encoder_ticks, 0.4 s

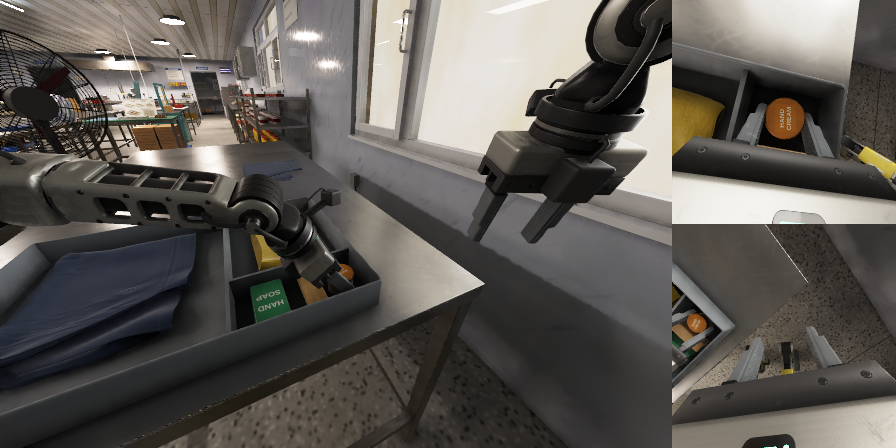R joints 141 40 -115 107 -61 83 52, 413 -158 171, 20 3 -98, 12 -99 0, 60. L joints 109 46 -107 120 -93 48 22, 436 63 32, 32 -47 -82, -82 -57 0, 48. Torso joints 228. Base. Head 10 30. Camera 129 16 326, 85 15 -50, 17 -98 0
3649,2507,743,3268,1356,2993,2645,60,3287,2573,829,3418,992,2593,2296,48,228,0,0,2048,2162,2390

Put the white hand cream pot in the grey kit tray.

3649,2507,743,3268,1356,2993,2645,60,3288,2572,829,3418,992,2593,2296,58,228,0,0,2048,2162,2390
